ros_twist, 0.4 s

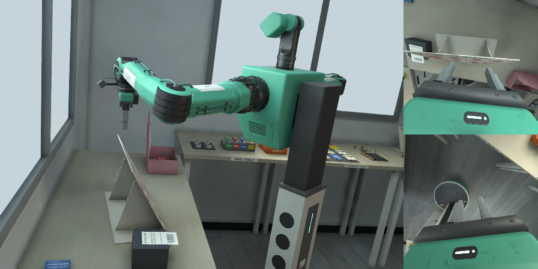R 367 -390 328, -1 0 -100, 0 -100 0, 36. L 372 538 365, 1 0 -100, 82 -57 1, 74. Base. Camera -766 1419 737, 63 -73 -26, -73 -67 12

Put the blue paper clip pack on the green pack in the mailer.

right_twist: {linear: {x: 0.000, y: 0.001, z: 0.000}, angular: {x: 0.00, y: 0.00, z: 0.00}}
right_gripper: {position: 0.036}
left_twist: {linear: {x: -0.106, y: 0.198, z: -0.052}, angular: {x: 0.00, y: 0.02, z: 0.02}}
left_gripper: {position: 0.074}
cmd_vel: {linear: {x: 0.000, y: 0.000}, angular: {z: 0.000}}
